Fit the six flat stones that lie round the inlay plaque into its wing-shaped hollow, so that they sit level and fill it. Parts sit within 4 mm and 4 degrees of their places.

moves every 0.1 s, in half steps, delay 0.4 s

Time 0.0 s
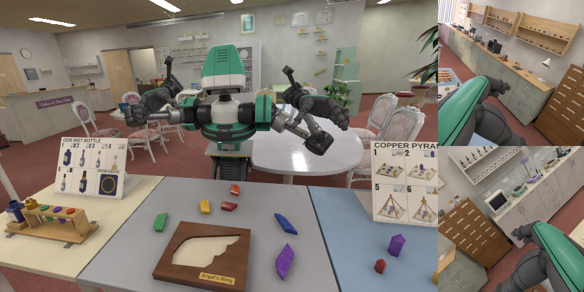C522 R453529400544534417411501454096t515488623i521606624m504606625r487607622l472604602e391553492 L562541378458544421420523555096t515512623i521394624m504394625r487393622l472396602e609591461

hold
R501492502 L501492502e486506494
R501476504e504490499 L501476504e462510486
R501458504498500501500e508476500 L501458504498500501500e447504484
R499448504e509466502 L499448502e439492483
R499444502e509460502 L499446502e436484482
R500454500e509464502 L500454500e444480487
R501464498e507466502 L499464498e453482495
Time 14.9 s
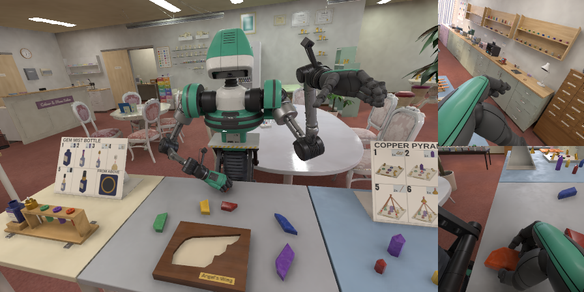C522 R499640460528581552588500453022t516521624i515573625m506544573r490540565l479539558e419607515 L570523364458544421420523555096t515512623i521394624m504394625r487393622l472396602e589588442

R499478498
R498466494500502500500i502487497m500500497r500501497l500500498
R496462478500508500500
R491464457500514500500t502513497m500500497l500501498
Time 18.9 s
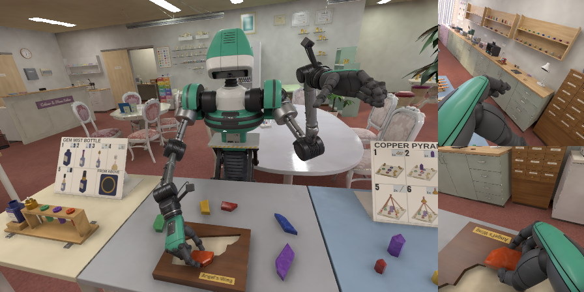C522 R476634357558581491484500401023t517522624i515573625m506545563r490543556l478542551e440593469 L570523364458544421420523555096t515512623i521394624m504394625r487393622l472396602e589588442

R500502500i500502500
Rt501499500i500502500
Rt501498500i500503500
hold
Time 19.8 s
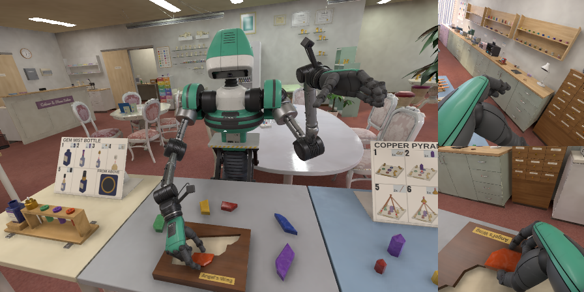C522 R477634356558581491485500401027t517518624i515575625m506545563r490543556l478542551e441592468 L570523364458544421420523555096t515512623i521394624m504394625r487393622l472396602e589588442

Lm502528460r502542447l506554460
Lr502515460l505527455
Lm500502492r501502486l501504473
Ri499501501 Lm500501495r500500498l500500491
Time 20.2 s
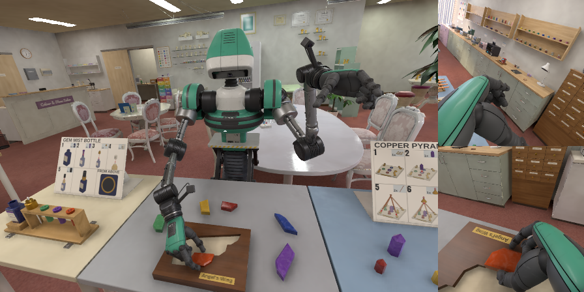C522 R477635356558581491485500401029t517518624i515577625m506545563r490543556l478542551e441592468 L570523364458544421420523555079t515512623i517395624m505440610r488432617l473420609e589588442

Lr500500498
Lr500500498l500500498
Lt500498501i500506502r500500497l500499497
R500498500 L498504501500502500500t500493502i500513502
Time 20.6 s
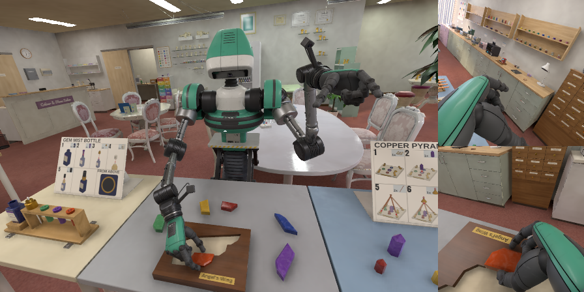C522 R477635356558581491485500401029t517518624i515577625m506545563r490543556l478542551e441592468 L570523364458544421420523555072t515512623i515395624m506456578r490460569l479461564e589588442

R500494500 L493510504502504499500t500488501i500516501
R499482502i500501499 L483526513504510499500t500487501i500512500
R497466505t499499500i500499499m500499504r500499502l500499501 L472544525506516498500t500490500i500509500
R486458517500504500500m500499506r500498506l501498505 L460562535510522497500i500505500
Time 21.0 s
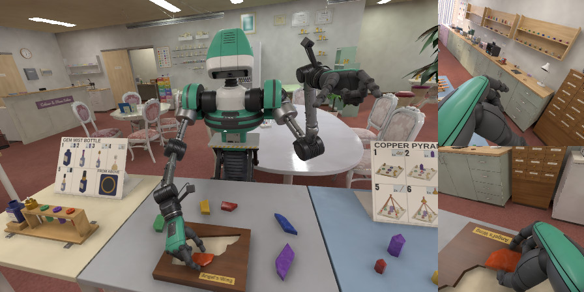C522 R477634356558581491485500401029t517518624i515577626m506545563r490543556l478542551e441592468 L570523364457544421420523556069t515511623i515398625m506457575r490460567l479461561e589588442

R470456532500508500500t498499500m500500506r500499504l500498504 L454572541511526497500t500497498i500504500
R453460552502510499500m500500506r500497504l501499506 L450578542511528495500t500492500i500504500
R440466566502514499500m500499505r500498504 L448580543511530495500t500494500i500508499m500500499l500500499
R434470574500516500500m500499504l501500504 L448580543511530495500t500499500i500501500
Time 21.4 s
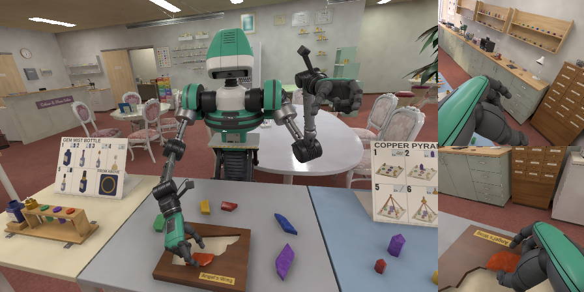C522 R476630356558581491484500401029t517517624i515577625m506545565r490542557l478541551e439592469 L565531367451547426425522563046t515496625i515414626m506457575r490460566l479461560e589592445

R432470574500516500500l500500502 L448578543511528495500t500498500i500499500e507538558
R432470574499514498500i500500501m500500501r500500502 L449578540510528493500t500496500i500503500
R433472576502514499500m500500501 L449578540510530493500t501481498i502519497m500500498r500499498l501500498
R433470576502516499500r500501501 L449578540510530493500t500499500i500499500m500500501r500499500l501500501
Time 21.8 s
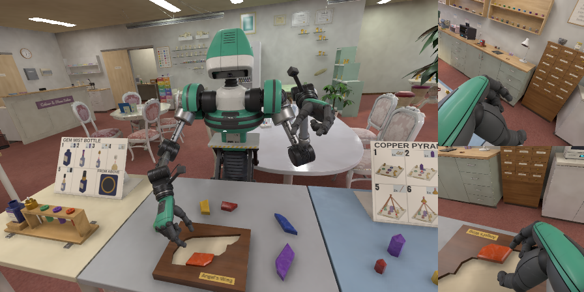C522 R465622368556581485475500403029t515517624i515577625m506544572r490539563l479540558e429597479 L554548377439554441441518578036t515490625i515421625m506457574r490460566l478461559e588602456

R432470574502516499500r500501501 L448580543510528493500t500503500m500500501r500500501
R432472574500516500500 L448580543508528491500r500500501
R432472574500516500500e455478580 L447578541508530491500
R432470574502516499500 L447578541508530491500
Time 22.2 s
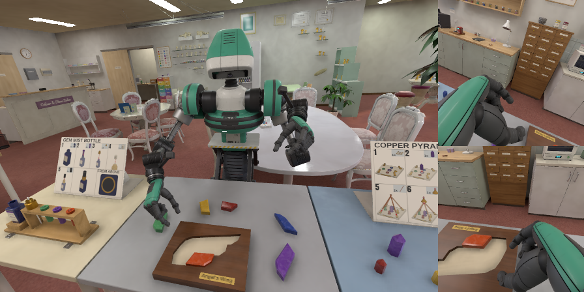C522 R451616383554581479463500407029t515517624i515577626m506544574r490539565l478539559e418600495 L543565386432561459459515590022t515481624i516430624m506457573r490460565l479461558e589610469

R432470574502516499500 L449580540508528491500
R432476573500514500500 L449580540507528489500
R435478569500514500500 L447580541507528489500
R448484557502512499500 L447580541505528490500
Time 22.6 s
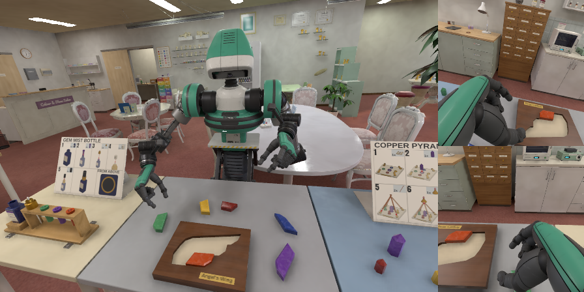C522 R436609399551581472452500412029t515517624i515577626m506544574r490540566l478540559e409598512 L532582396429567478480511597035t515488625i515419625m506457574r490460566l479461560e590614481

R463492542502508499500 L448578543505530490500
R478498523500504500500 L447580541505530490500
R490500507500502500500 L447580541505528488500
L447580541503526489500
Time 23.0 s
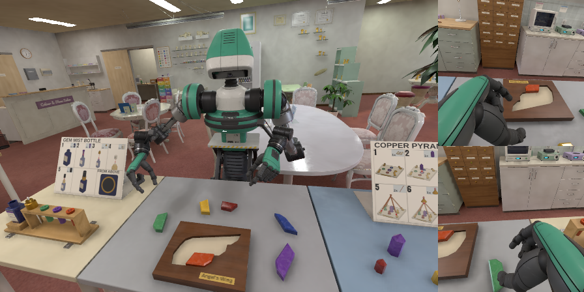C522 R422604413547581466442499418029t515517624i515577626m506544574r490540566l478540559e403592529 L521599405431573495501507600035t515488625i515419625m506457574r490460566l479461560e592614490

L449580538503526491500
L459568531502522491500
L471550523500516494500
L485528513
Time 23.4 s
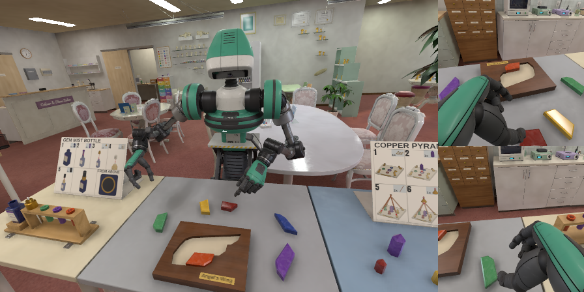C522 R419604418546581465440500420029t515517624i515577626m506544574r490540566l478540559e403591536 L509616415438578512522503597035t515488625i515419625m506457574r490460566l479461560e594614493

L495512506500504500500
hold
L500500500
hold
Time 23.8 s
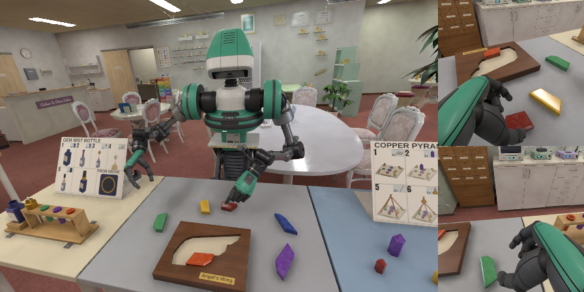C522 R418604417547581465440500420029t515517624i515577626m506544574r490540566l478540559e403591536 L502629421445581521536500593035t515488625i515419625m506457574r490460566l479461560e593614493

hold
L498508501
L498518501502500499500t500498500
L499524502t500494500i500505500m500500499r500500499l500500499
L499524502t500497500i500502500m500499500r500501500
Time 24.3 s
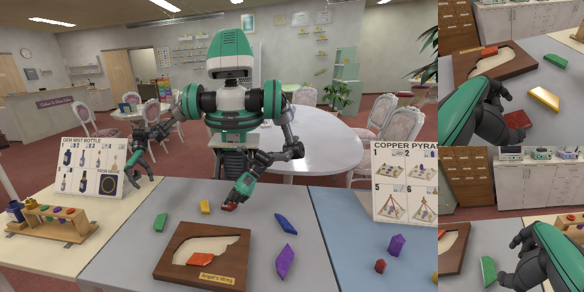C522 R418604417547581465440500420029t515517624i515577626m506544574r490540566l478540559e403591536 L501630421445581522537500593035t515488625i515419625m506457574r490460566l479461560e593614494

L500526500t500498500m500499500r500501500
L500524500t500494499i500506499m500500499r500500499l500500499
L500520500t500496500i500505500m500501500r500499500l500500501
L500514500t500491500i500510500
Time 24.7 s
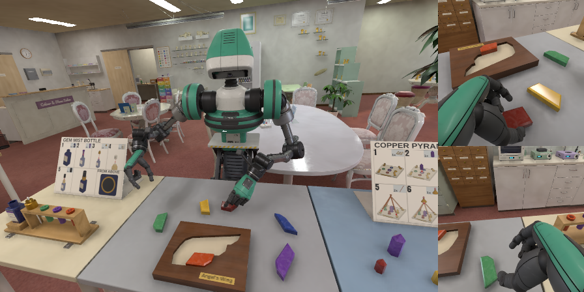C522 R418604417547581465440500420029t515517624i515577626m506544574r490540566l478540559e403591536 L501634421445581522537499593030t515485625i515421625m506457574r490460566l479461559e593615494

Lt500499500i500501500m500500501l500500501
Lt500494499i500506499m500500499r500500498l500500498
Lt500489498i501510498m500500497r500500497
Lt500488498i501511498l501500497
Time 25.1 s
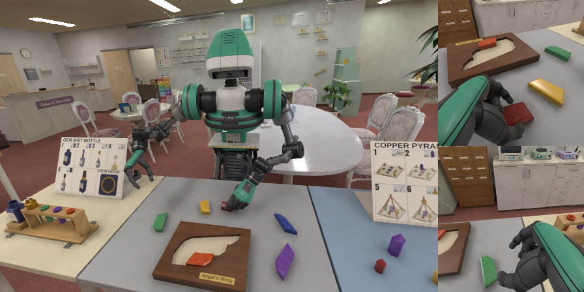C522 R418604417547581465440500420029t515517624i515577626m506544574r490540566l478540559e403591536 L501639421445581522537499593023t515480624i515426625m506457574r490460566l479461559e593615495

Lt500487498i501512498m500500497r500500497l501499497
Li501512497m500500497r500500497
Lm500500497l500500498
R500500500 L500498500m500500497r500500497l500500498
L502492499
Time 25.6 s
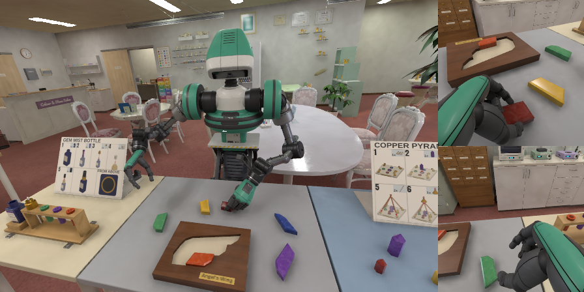C522 R418604418547581465440500420029t515517624i515577626m506544574r490540566l478540559e403591536 L501639421445581522537499593020t515478624i515429625m506457571r490460563l479461557e593615496

L500478500t501487497i502512498m500500497r500499497l500499498
L498464494
L490462482500498500500t500490497i501509498m500500497r500499498l500499498
R500500500 L479464465500496500500t500494499i500506499m500499498r499499498l500499498
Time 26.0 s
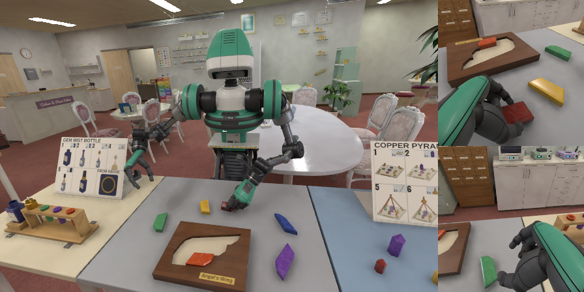C522 R418604418547581465440500420029t515517624i515577626m506544574r490540566l478540559e403591536 L501639422445581522537499593019t515477624i515429625m506457568r490460560l479460555e593615495

L464476444500494500500
L453486426500492500500t499509503i499492503m500500511r500501509l501502508
L448490417500490500500t499504502i499497502m500500510r500501509l501503508
L453492426498490501500t499507502i499494502m500500505r500501505l500501504
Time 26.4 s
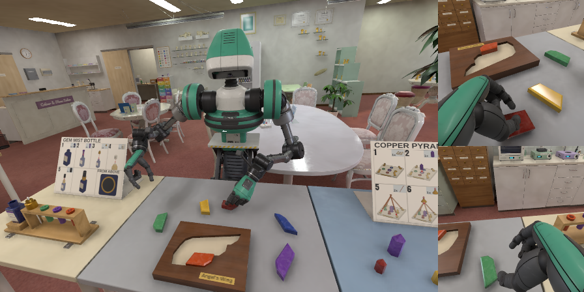C522 R418604418547581465440500420029t515517624i515577626m506544574r490540566l478540559e403591536 L501634421445581522537499593003t516466622i517440623m506457565r490459558l478459553e592615493

L473496458m500500502r500500502l500500502
Lm500500502r500500502
Lr500500502
L501498502500500500500
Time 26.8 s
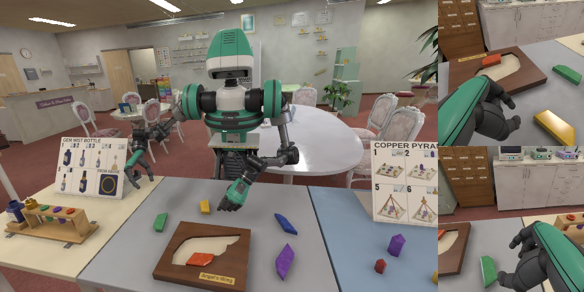C522 R418604418546581465440500420029t515517624i515577626m506544574r490540566l478540559e403591536 L493629408444581520532499595004t516467623i516439624m506457569r490460561l479460555e580616480

hold
L500500500
hold
Lt500506500i500494500
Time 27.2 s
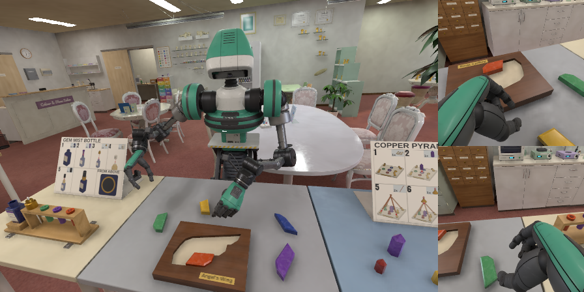C522 R418604418547581465440500420029t515517624i515577626m506544574r490540566l478540559e403591536 L488629400444581518529500596009t515471624i515436625m506457574r490460566l479461559e576615476

L504498505t500512500i500488500
L510500518500502500500t500516500i500484500
L521504535500506500500
L531506549500508500500
